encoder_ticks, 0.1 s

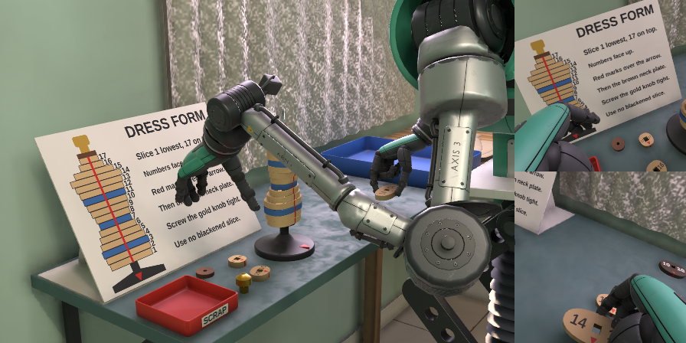R joints 45 88 -83 129 28 -20 76, 352 -215 56, -5 39 -92, 99 12 0, 22, tips 15 21 125, 15 71 126, 7 43 71, -10 40 63, -21 39 57. L joints -15 28 32 132 59 -82 11, 372 312 173, 1 -39 -92, -100 -1 0, 96, tips 15 12 123, 21 -106 124, 4 -106 125, -13 -107 122, -28 -104 102. Torso joints 279. Camera -295 1054 496, 60 -75 -27, -78 -62 -2
2563,3046,1103,3515,2368,1816,2908,22,15,21,125,15,71,126,7,43,71,-10,40,63,-21,39,57,1880,2372,2408,3554,2725,1111,2172,96,15,12,123,21,-106,124,4,-106,125,-13,-107,122,-28,-104,102,279

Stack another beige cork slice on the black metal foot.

2591,2995,1144,3586,2357,1678,2951,7,16,28,124,16,64,125,7,43,68,-10,40,61,-21,39,54,1880,2372,2408,3554,2725,1111,2172,96,15,12,123,21,-106,124,4,-106,125,-13,-107,122,-28,-104,102,279
